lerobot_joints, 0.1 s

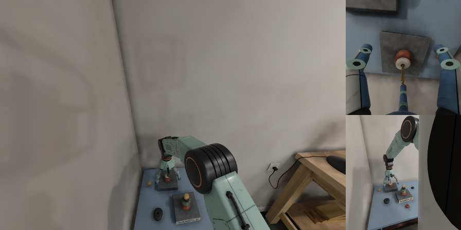R joints -23 46 70 -5 54 -46, 558 246 869, 2 0 -100, 32 95 1, 142, tips 0 -81 147, 68 40 148, -68 39 148. Torso joints 256. Base. Camera 66 210 1535, 90 0 -44, 0 -100 0
{"j1.pos": -23.2, "j2.pos": 46.5, "j3.pos": 69.9, "j4.pos": -4.8, "j5.pos": 54.4, "j6.pos": -45.7, "grip.pos": 100, "thumb_x.pos": 0.0, "thumb_y.pos": -80.7, "thumb_z.pos": 147.3, "index_x.pos": 68.2, "index_y.pos": 39.6, "index_z.pos": 147.6, "middle_x.pos": -67.9, "middle_y.pos": 39.2, "middle_z.pos": 147.7, "t1.pos": 255.6, "forward.pos": 0.0, "left.pos": 0.0, "turn_left.pos": 0.0}

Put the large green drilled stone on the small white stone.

{"j1.pos": -23.2, "j2.pos": 46.4, "j3.pos": 69.9, "j4.pos": -4.8, "j5.pos": 54.5, "j6.pos": -45.7, "grip.pos": 100, "thumb_x.pos": 0.0, "thumb_y.pos": -79.0, "thumb_z.pos": 146.8, "index_x.pos": 68.1, "index_y.pos": 39.4, "index_z.pos": 146.6, "middle_x.pos": -67.9, "middle_y.pos": 39.1, "middle_z.pos": 146.7, "t1.pos": 255.6, "forward.pos": 0.0, "left.pos": 0.0, "turn_left.pos": 0.0}
